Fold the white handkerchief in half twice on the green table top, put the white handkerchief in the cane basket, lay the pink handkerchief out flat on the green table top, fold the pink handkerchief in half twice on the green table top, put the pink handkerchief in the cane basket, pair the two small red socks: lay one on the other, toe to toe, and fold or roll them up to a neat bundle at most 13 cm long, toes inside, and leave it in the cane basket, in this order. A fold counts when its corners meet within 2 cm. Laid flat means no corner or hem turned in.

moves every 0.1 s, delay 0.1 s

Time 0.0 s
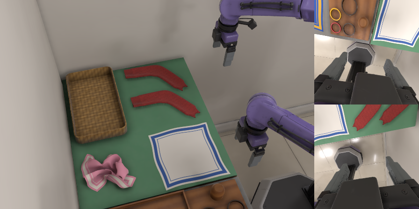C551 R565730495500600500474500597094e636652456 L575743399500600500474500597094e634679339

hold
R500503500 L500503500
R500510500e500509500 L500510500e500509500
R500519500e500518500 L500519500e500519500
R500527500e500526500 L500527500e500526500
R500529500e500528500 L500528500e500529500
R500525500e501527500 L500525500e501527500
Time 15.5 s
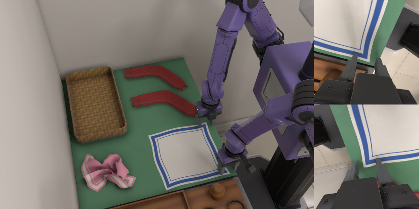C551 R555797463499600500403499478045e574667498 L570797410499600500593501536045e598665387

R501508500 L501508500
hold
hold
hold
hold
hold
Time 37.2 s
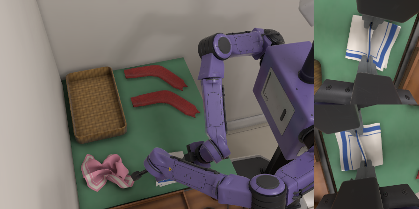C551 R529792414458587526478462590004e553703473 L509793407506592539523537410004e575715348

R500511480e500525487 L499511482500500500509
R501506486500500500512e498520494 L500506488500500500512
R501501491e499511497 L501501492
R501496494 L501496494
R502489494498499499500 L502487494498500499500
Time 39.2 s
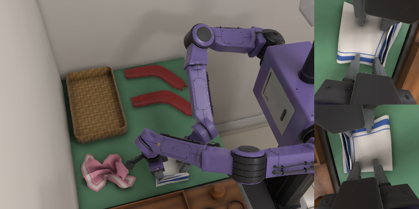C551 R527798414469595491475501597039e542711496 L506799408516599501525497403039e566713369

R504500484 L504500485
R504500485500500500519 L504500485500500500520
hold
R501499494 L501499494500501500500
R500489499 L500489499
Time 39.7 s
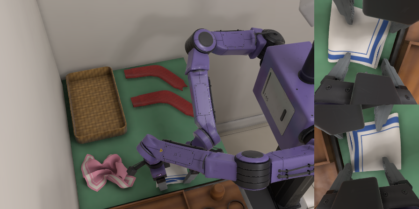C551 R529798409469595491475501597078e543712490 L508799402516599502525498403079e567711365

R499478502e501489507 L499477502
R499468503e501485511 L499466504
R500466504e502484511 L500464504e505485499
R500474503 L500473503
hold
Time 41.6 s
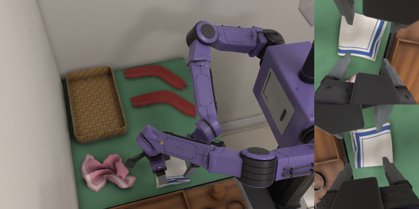C551 R528786409469595491476502597078e544706493 L508786403516599502524498403078e569706364

R517500497 L500517505500500500460
R513500498 L500518503
L500519499
L501519494
L501517488
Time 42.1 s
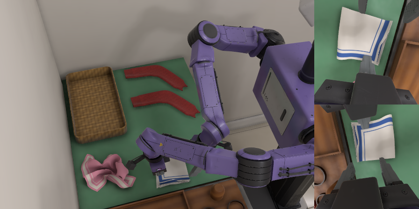C551 R534786408469595491476502597064e545704491 L508793405516599501524498403000e568709366

L502514485
R500500499 L503510484
L502507488
L501505493
hold
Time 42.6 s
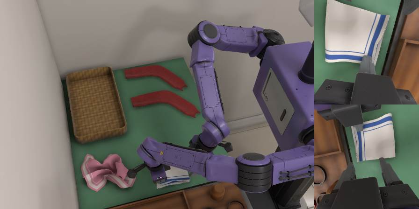C551 R534786408469595491476502597064e545704491 L508799400516599502524498403000e568711363

hold
hold
L500501500500500500510
L501493499500500500506
L502482499500500500540
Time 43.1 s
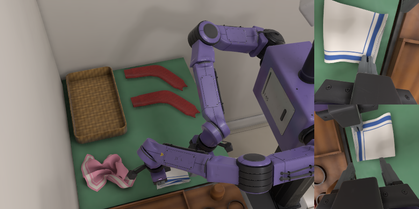C551 R534786408469595491476502597064e545704491 L508799399515599502524498403010e568711362

L503468495500500500540
L504460492500500500540
L504467492500500500522e509485490
hold
hold
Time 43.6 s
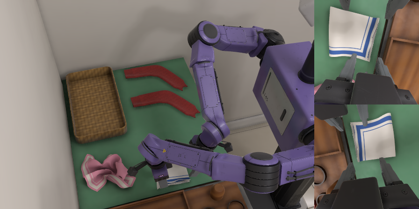C551 R534786408469595491476502597064e545704491 L509788397515599502524498403050e571705360

L500498499
hold
hold
hold
hold
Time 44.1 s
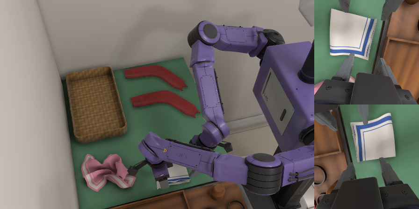C551 R534786408469595491476502597064e545704491 L510786396515599502524498403061e572705359

R500501504505486498500e495510507 L492490480500499500488
R500502507510472497500e493514510 L483480462500498500484
R499502509513460496500e491519513 L478474452499491501500
R497503508514456496500e492519512 L479474455499483503500
R495503507512454495500e492521512 L482478464499472506500
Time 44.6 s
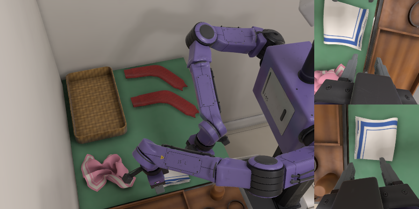C551 R534787410473596492455495589064e544707494 L506782388515599502527498404045e573705357

R493504507511453494500e492524513 L484481472499463508500
R492504506509453493500e493524510 L486482478499458509500
R490505505509453493500e495523507 L487484481498455509500
R489505504508453493500e496523503 L487484482498455510500
R489505505508453494500e497522501 L487484482498454510500
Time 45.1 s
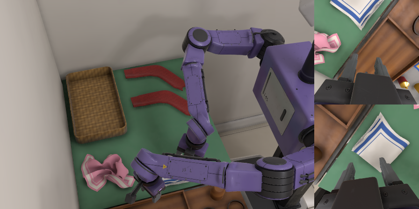C551 R531789412488599494408491537064e541716498 L499773375502600505572502431045e577700353

R490507505508455494500e498521497 L487483482499454510500
R491510504507459495500e499521496 L487484482499454509500
R494519503505470496500 L487484482499454509500
R496526502503481497500 L488485483498457509500
R498528501 L491489488499468507500
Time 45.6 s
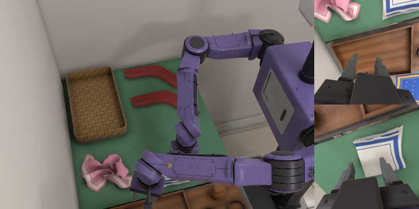C551 R528792414497600499401497485064e540725497 L494768369489599500598511481045e580693354

R499524501 L496493493499482504500
R500516500
L500499499
hold
hold
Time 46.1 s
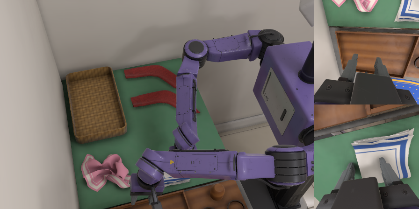C551 R527799414498600500403498478064e540729496 L492765366483598495598517509045e581689357

hold
hold
R500504500500500500500
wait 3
R497504500
R494504499500500500488
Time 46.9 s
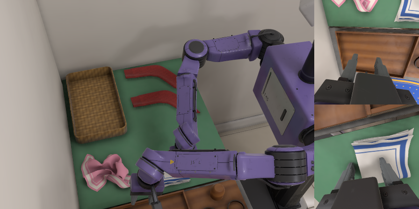C551 R527800414497600499403497478064e540729496 L492765366483598495598517508045e581689357

R491504498500500501500e500505497
R491504498500500501490e501506498 Le500500499
R490504498500500502490
R489504498500500503490
R489504498499500504490
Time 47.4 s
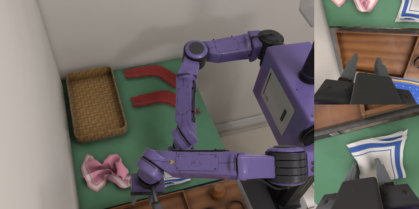C551 R525799413496600499403496477042e540730495 L492764366483598495598517508045e582690356

R487504498499501506490
R487504498499501505490
R487504498499501504490
R489505498500501502490
R492504498500502502490
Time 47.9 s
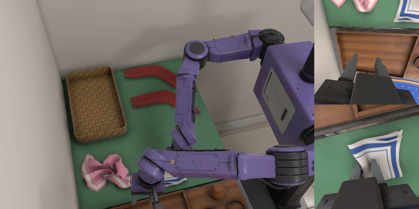C551 R522799413492600498403492477025e540730495 L492765366483598495598517508045e581689356

R495504499500501502490
R497504499500501501492
R499504500500500501494
R499504500
hold
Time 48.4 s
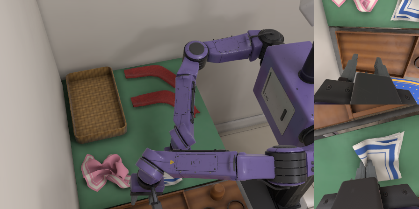C551 R520799412491600498403490478006e540730494 L492765366483598495598517508045e581689356

hold
R496489500
R492475500500500500490e500489502
R486460502e500483505
R482452507e499482506
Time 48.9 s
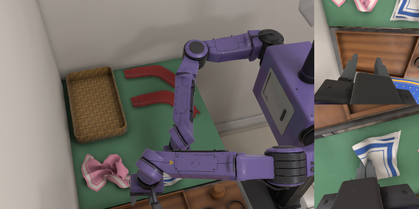C551 R519796412490599498403490478005e540728495 L492765366483598495598517508045e581690356

R475449516500499501500
R469449524500498501500
R463451530500498502500
R460452533499498502500e500482523
R457457535499498503500e500488522
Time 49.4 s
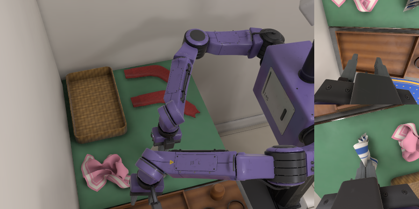C551 R508776420488599497404488476005e540720500 L492765366483598495598517508045e581689356

R455464537499498504500
R450474539499499505500
R446484541499499506500
R443491542498499507500e499506519
R441495543498500508500e499509517
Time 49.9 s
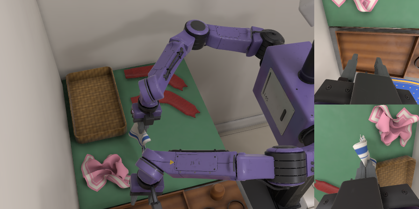C551 R488764434483598495405482474005e540716509 L492765366483598495598517508045e581690356

R441497544498500508500e498510513
R441498543498500508500e499508509
R440498543498500508500e499508504 L500500500
R440499542498500509500e499507500
R442501541498500509500e500508498
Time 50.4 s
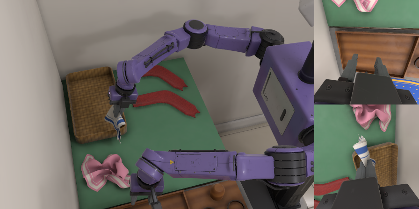C551 R465763451474596492407473474005e539720513 L492765366483598495598517508045e581690356

R444504538498500510500e500509494
R449511532497500512500
R454519525497500514500
R464527517497500513500
R474531511498500511500
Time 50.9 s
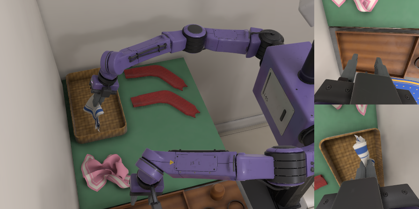C551 R444766465461591489412459476005e539723511 L492765366483598495598517508045e581690356

R488534507
R500533504499500503500
R513531504500500499500
R522527506501500496500e504511525
R527526507501500495500e504511527
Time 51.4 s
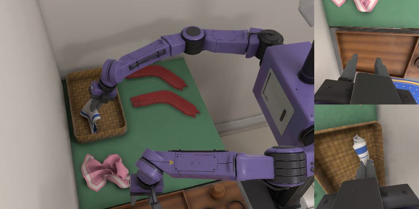C551 R442779468455588488415453476005e539729515 L492765366483598495598517508045e581690356

R527525507501500494500
R525526507501500494500
R522527506501500494500
R520527505502500493500
R517526504502500492500
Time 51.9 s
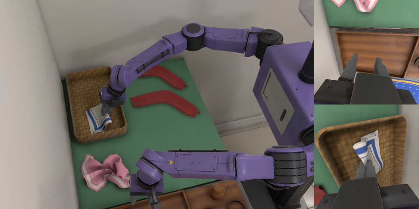C551 R451789471461592490412460476005e541733525 L492765366483598495598517508045e581690356

R511519503
hold
hold
hold
R501500500
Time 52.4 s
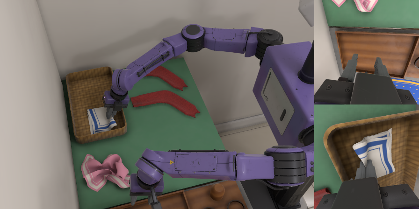C551 R455795471467594491409466475005e541734525 L492765366483598495598517508045e581690356

hold
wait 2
R501499500500500500510
R501499500500500500517
R502497501
R503494501
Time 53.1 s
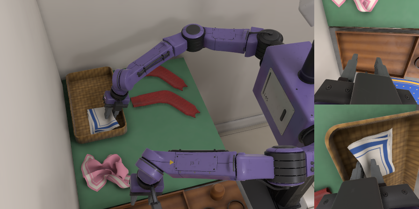C551 R455795471467594491409466475022e541734525 L492765366483598495598517508045e581690356

R504488501
R506482501e501496507
R508474500500501500500
R510469498499504499500
R514465490496511499500
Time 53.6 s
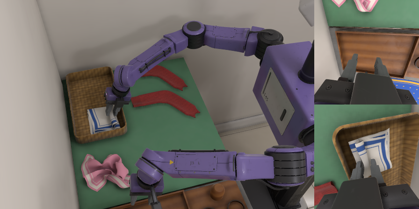C551 R457789472467594491409466476022e541733528 L492765366483598495598517508045e581690356

R519465480494519498500
R524467468490528497500
R527471458488534497506e497483488
R529480450486538497500e496485482
R530489444485539497505e496489478
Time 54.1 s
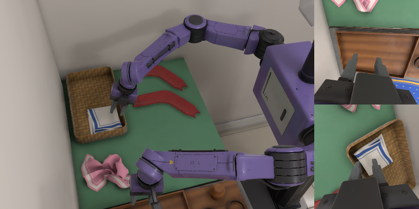C551 R465776462467594491406467509028e541725528 L492765366483598495598517508045e581690356

R531499441485540497500e495492472
R531504439484539497505
R531508438484539498500
R531509438484538498505e497494462
R531509437484538498500e499495459
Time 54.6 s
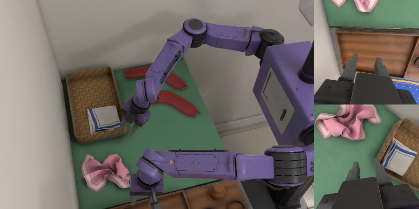C551 R477776438465593490424478562043e540721517 L492765366483598495598517508045e581690356

R531510437484538498505e500497453
R531509437484539498500e503498451
R530509441485537499500e505498450
R522506457489527499500
R513503476
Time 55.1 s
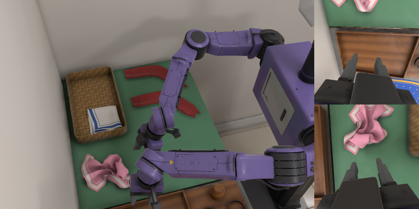C551 R489780414462592490466496594048e540720499 L492765366483598495598517508045e581690356

R505501491
hold
hold
hold
R490512490499500501500
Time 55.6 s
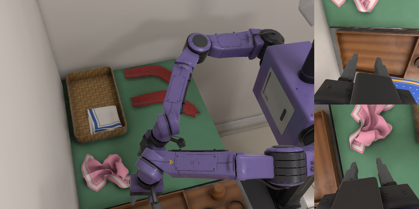C551 R491780410461592490474500597048e541720494 L492765366483598495598517508045e581690356

R479524481499500502500
R472535476499500503500
R471537476
R476534482
R481529488500500502500
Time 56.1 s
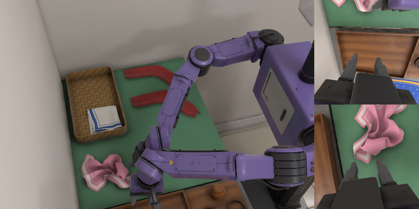C551 R483791402460591489474500597048e543726484 L492765366483598495598517508045e581690356

R488523494e510521484
R493518497e506516489
R496512499
hold
hold
